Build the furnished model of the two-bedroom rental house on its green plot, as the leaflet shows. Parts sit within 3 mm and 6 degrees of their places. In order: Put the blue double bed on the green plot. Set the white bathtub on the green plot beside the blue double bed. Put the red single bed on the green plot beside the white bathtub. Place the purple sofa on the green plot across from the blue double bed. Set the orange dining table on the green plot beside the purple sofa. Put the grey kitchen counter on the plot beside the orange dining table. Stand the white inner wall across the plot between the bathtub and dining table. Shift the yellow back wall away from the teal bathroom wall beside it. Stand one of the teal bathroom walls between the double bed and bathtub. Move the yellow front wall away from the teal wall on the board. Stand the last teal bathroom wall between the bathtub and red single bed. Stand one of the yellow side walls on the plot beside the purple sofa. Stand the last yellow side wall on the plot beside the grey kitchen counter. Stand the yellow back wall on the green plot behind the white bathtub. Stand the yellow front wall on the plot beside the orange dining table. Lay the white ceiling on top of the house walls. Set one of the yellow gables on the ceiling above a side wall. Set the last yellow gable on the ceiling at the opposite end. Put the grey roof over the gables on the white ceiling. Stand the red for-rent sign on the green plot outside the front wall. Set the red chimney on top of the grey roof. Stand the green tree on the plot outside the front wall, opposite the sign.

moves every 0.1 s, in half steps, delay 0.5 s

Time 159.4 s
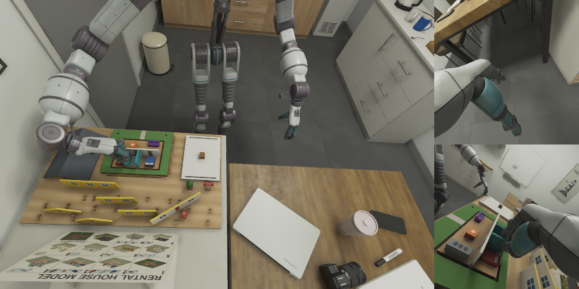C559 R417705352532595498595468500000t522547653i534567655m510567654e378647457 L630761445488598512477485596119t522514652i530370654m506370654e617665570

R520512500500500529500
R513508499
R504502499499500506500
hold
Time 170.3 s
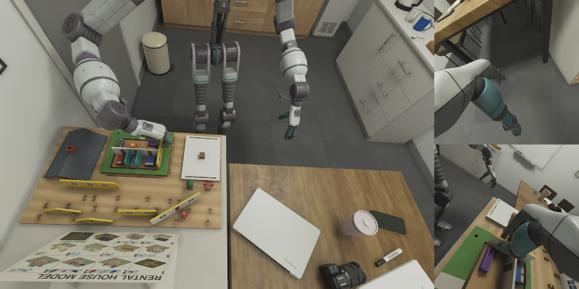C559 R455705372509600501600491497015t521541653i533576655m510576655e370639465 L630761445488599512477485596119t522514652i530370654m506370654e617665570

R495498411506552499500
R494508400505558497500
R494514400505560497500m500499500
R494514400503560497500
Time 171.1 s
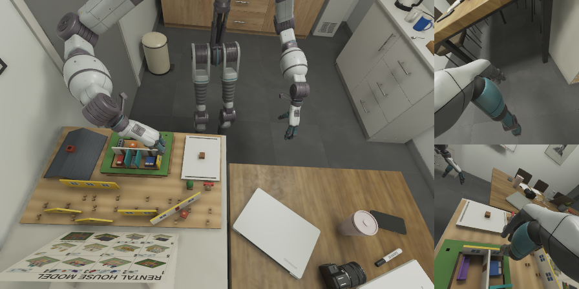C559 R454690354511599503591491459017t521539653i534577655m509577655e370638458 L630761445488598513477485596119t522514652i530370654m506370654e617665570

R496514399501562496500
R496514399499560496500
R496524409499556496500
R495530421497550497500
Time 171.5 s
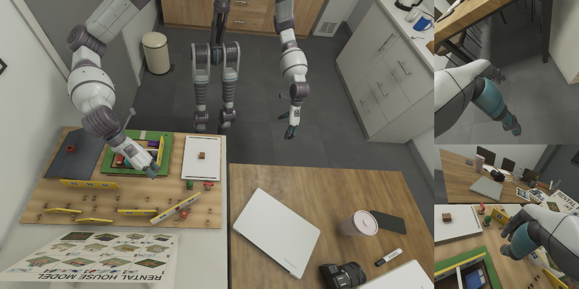C559 R452692333515599502565492424017t521539653i534577655m509577654e378645451 L630761445488599512477485596119t522514652i530370654m506370654e617665570

R498532446496534499500
R500532471498518502500
R501520488498508502500
hold
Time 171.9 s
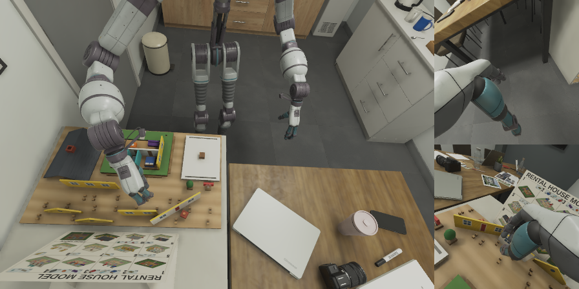C559 R451695311519598497526492404017t521539653i534577655m509577654e392656443 L630761445488599512477485596119t522514652i530370654m506370654e617665570

hold
hold
R500510500
R500520500
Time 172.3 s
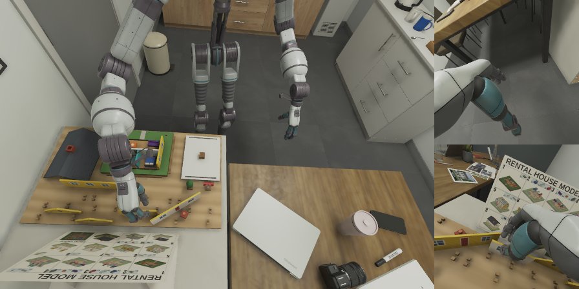C559 R451702299520598492500492400017t521539653i534577655m509577654e405664438 L630761445488598513477485596119t522514652i530370654m506370654e617665570

R500524502
R498522500t500502500i500497500m500498500
R498518500t500505500i500494500m500495500
R500514500t500505500i500494500m500495500
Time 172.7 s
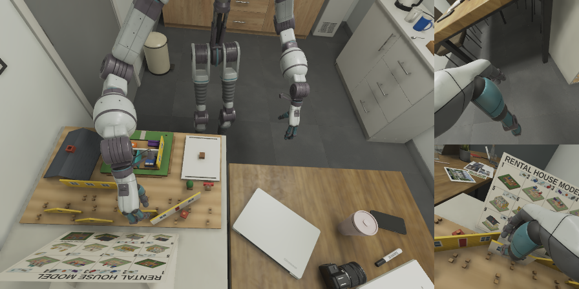C559 R451702299520598491499491400017t521539653i534577655m509577654e405664438 L630761445488599512477485596119t522514652i530370654m506370654e617665570

Rt500505500i499494500m500495500
Rt500505500i499494500m500495500
Rt500505500i500494500m500495500
Rt500501499i500498499m500499499
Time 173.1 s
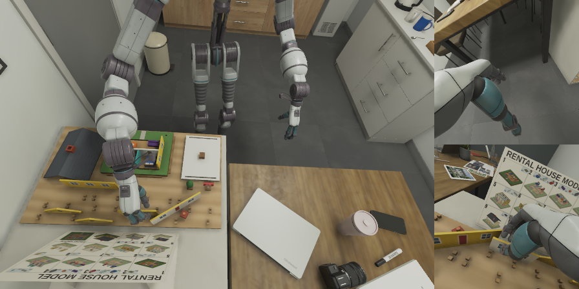C559 R450707299520598491499491400016t521540653i534576655m509576655e406665439 L630761445488598512477485596119t522514652i530370654m506370654e617665570

Rt501511496i499494497m499496497
Rt502522491i497490495m499491495
R500496500t503529489i497487495m499488494
R500478500t503527489i497487495m499488494
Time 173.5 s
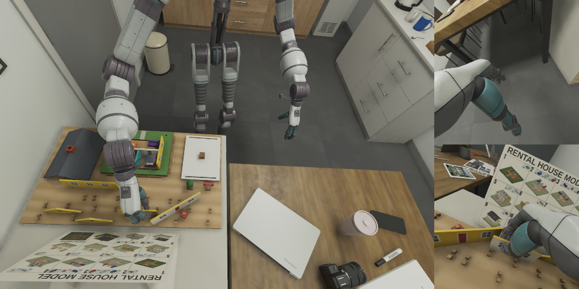C559 R450709299520598491499491400003t521545654i534569656m509569655e406665439 L630761445488599512477485596119t522514652i530370654m506370654e617665570

R496454499
R478428499502508500500i497486494
R453418500504518501500
R415434504506536501500
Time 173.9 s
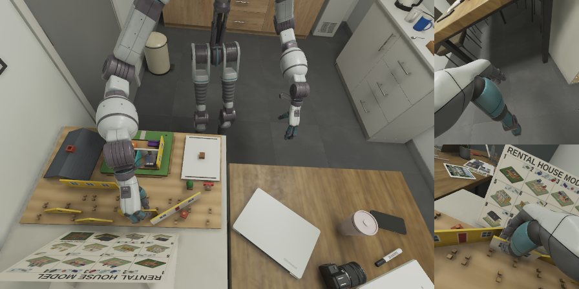C559 R450709299520598491499491400000t521547653i533567654m509568654e406665439 L630761445488598512477485596119t522514652i530370654m506370654e617665570

R383458509510550500500
R372474521510558500500
R378476530510560500500
R392486544511562498500
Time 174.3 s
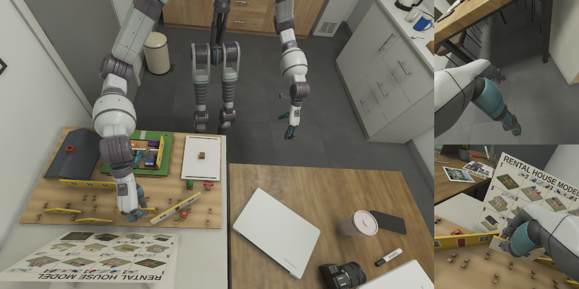C559 R447697298519598491495491400000t521548653i534567655m509568654e403662438 L630761445488599512477485596119t522514652i530370654m506370654e617665570

R404488554511562498500
R419494570511562498500
R431496581511562496500
R444500594511562496500
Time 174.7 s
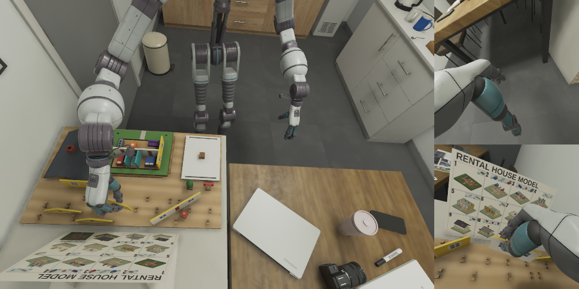C559 R427689301517598490465497406000t521547653i534567655m509568654e400661440 L630761445488598512477485596119t522514652i530370654m506370654e617665570

R456502605510562494500
R472516617510560494500e520532556
R483530621508558493500e526536565
R496552620508552493500
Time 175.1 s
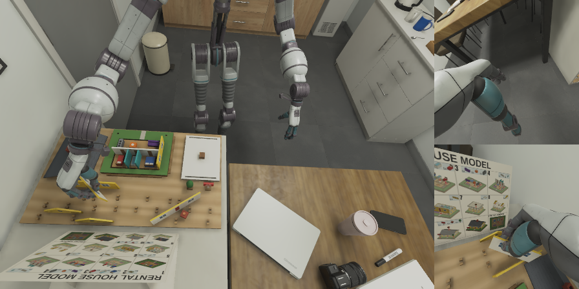C559 R404686314515598490424505435000t521547653i534567655m509569654e399665448 L630761445488598512477485596119t522514652i530370654m506370654e617665570

R504568610508544493500
R507564577505530495500
R505550542504516499500
R502530517504506499500
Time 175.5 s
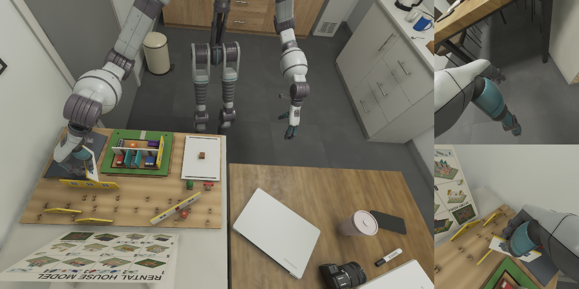C559 R395687337516598488404513475000t521547653i534567655m509569654e404672460 L630761445488598512477485596119t522514652i530370654m506370654e617665570

hold
hold
hold
R510504500502500502500
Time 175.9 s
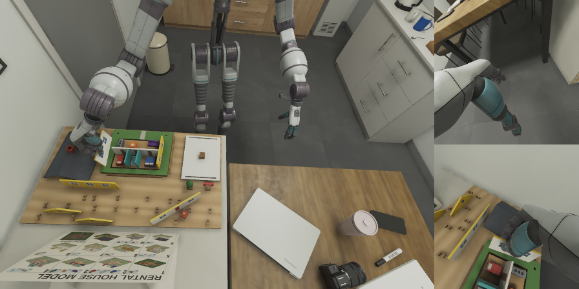C559 R395698356517597485402517501000t521547653i534567655m509569654e411678472 L630761445488599512477485596119t522514652i530370654m506370654e617665570

R517508498
R517508498
R509506498
R504506501e496498501
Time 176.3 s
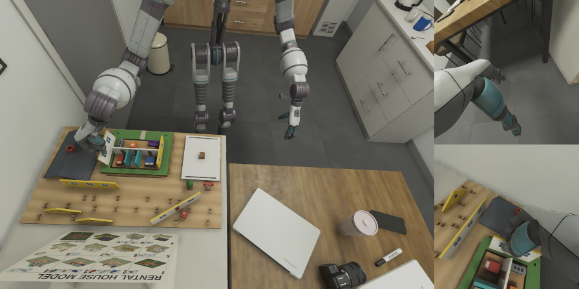C559 R395702358517598486402518504000t521547653i534567655m509569654e413679474 L630761445488599512477485596119t522514652i530370654m506370654e617665570

R500508500
R496506501500502500500
R496504501500506500500
R498500502502504502500
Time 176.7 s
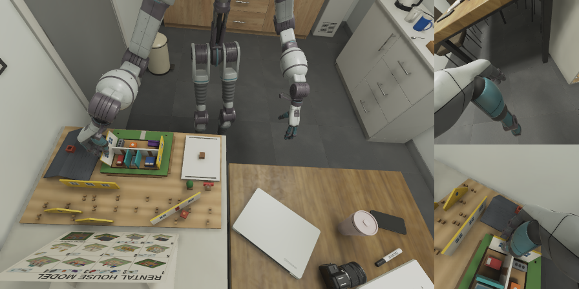C559 R398703358516598487402517505000t521547653i534567655m509569654e414680473 L630761445488598512477485596119t522514652i530370654m506370654e617665570

R504500501501502506500
R513500499500500516500t504526489
R520504500499498524500
R524508503495498530500
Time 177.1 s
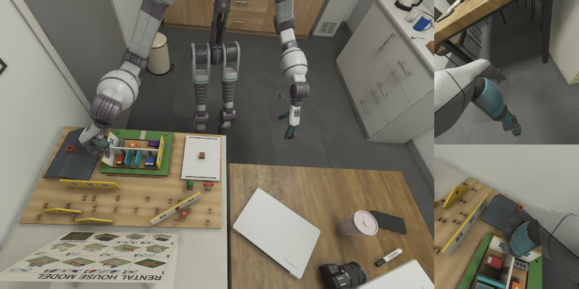C559 R398704358516598487402517506000t521547653i534567655m509569654e414680473 L629761445488599512477485596119t522514652i530370654m506370654e617665570

R523512505494498527500
R515512505492500517500
R505508505492500507500
R501504504494500501500
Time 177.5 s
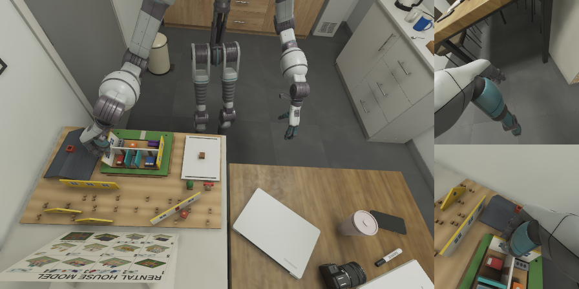C559 R399704358510599487401511507000t521548653i534567655m509569654e414680473 L630761445488599512477485596119t522514652i530370654m506370654e617665570

R500502502
hold
hold
Rt503520493i498489496m499490496
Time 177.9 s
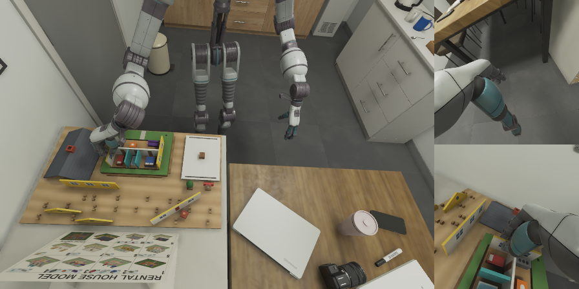C559 R402706359492598482400493506000t521548653i534567655m509569654e414681477 L630761445488598512477485596119t522514652i530370654m506370654e617665570

R500500502t501507498i499496499m500497499
Rt500499500i500501500m500501500
R500500502
Ri500501500
Rt500500499m500501500
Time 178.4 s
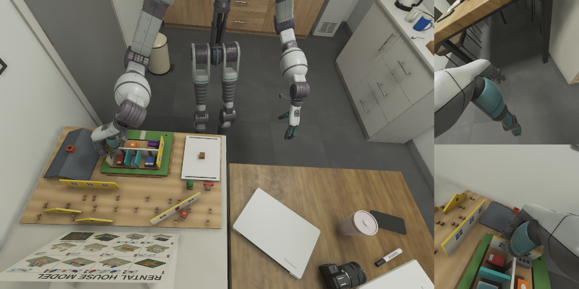C559 R402707359492598480400493506000t521548653i534567655m509569654e415681478 L630761445488598512477485596119t522514652i530370654m506370654e617665570

R500498500t500498500i500503500m500503500
R500492500t500495500i500508500m500506500
R500478498t500495500i500506499m500504500e490494492
R501462496t500499500i500502500m500501500e485490484
R500438492502494500500t500498500i500501500m500501500
